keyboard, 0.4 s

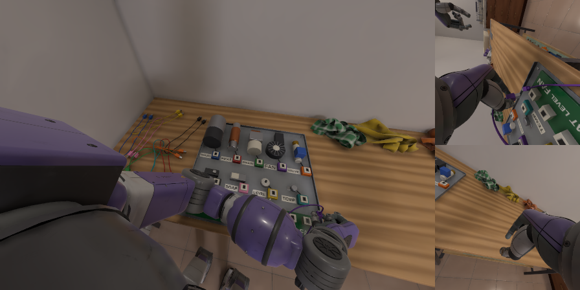R 605 363 -75, 0 100 0, 47 0 88, 13, tips 15 27 124, 15 66 125, 6 44 74, -10 40 66. L 306 473 97, 14 70 70, -98 -1 21, 2, tips 15 -34 125, 16 -59 126, 6 -44 66, -10 -42 59. Base. Head 28 52. Camera 1406, 0 79 61, 100 0 0

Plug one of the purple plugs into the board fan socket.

L> f21 x2 thumb 0 1 0 index 1 -1 0
